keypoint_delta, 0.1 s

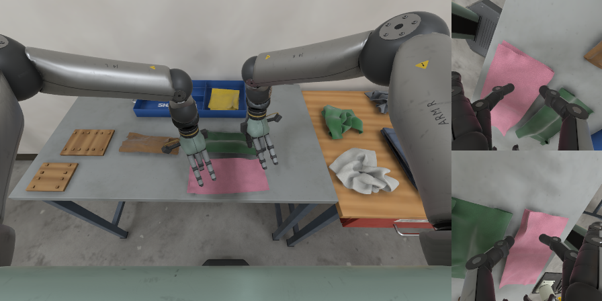R 108 588 424, 4 98 -21, 43 -21 -88, 42, tips 0 -30 145, 23 101 131, 0 29 147, -23 102 130. L -103 591 374, 5 100 -8, -43 10 90, 42, tips 0 31 145, 23 -102 129, 0 -29 147, -23 -101 131. Base. Head 0 54. Camera 668, 0 82 58, 100 0 0

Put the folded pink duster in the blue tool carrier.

R488498500490500500512499502t500498500i500503497m500500500r500501500 L508499480490498512512502514t500501500i500500500m500500500r500498498 B500500500 E499500
